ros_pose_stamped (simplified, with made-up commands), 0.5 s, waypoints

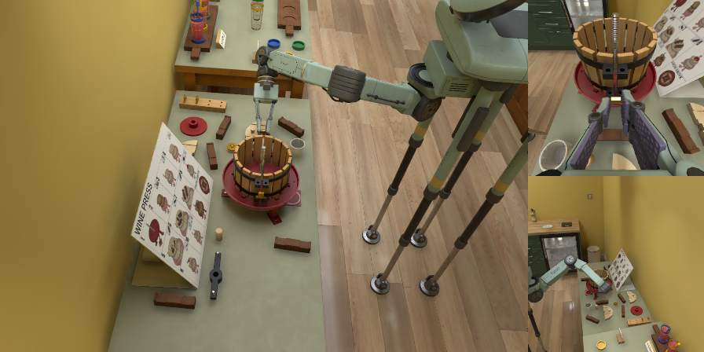R 750 72 171, 1 78 -62, 100 -1 0, 17. Base. Camera 787 1200 1180, -3 -67 -74, -100 -2 6
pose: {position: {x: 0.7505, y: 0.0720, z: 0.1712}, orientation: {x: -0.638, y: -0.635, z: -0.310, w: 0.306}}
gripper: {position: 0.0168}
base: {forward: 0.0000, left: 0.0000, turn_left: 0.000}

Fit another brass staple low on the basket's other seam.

pose: {position: {x: 0.7500, y: 0.0917, z: 0.1647}, orientation: {x: -0.625, y: -0.620, z: -0.336, w: 0.334}}
gripper: {position: 0.0001}
base: {forward: 0.0000, left: 0.0001, turn_left: 0.000}
